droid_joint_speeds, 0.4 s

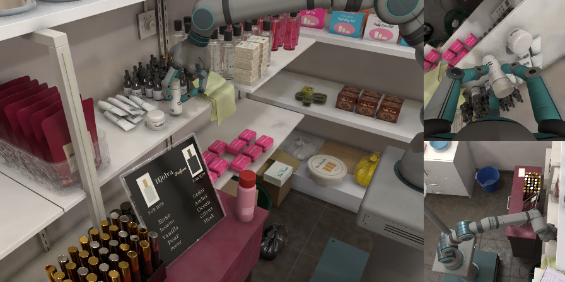R joints -22 23 14 67 -2 54 1, 729 209 253, 36 12 -93, 86 35 38, 30, tips 0 -24 178, 24 13 178, -20 12 178. Camera 109 987 741, 44 -70 -55, -84 -54 1

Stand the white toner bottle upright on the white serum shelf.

[0.01, 0.03, 0.02, 0.00, 0.00, -0.06, 0.00, 0.92, 0.000, 0.000, 0.000, -0.002, 0.004, 0.001, 0.000, 0.000, 0.000]
